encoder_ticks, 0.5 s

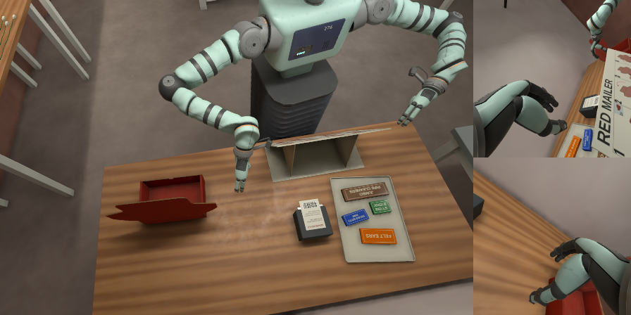R joints 25 82 -31 124 71 -96 112, 424 -390 213, -1 0 -100, 84 -55 0, 68, tips 12 -1 104, 18 80 105, 3 79 105. L joints 32 73 -23 123 105 -41 -1, 440 165 340, 25 -43 -87, -49 72 -49, 26, tips 13 -20 105, 18 -59 105, 3 -59 106. Torso joints 320. Base. Camera 725 -477 1053, -42 10 -90, 31 95 -4
2329,2976,1698,3461,2852,961,3324,68,12,-1,104,18,80,105,3,79,105,2412,2875,1782,3451,3241,1579,2032,26,13,-20,105,18,-59,105,3,-59,106,320,0,0,2048

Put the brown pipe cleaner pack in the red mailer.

2328,2976,1698,3461,2852,962,3324,68,12,-1,105,18,79,105,3,80,105,2412,2875,1782,3451,3241,1580,2032,26,13,-20,105,18,-58,105,3,-58,106,320,3,9,2231
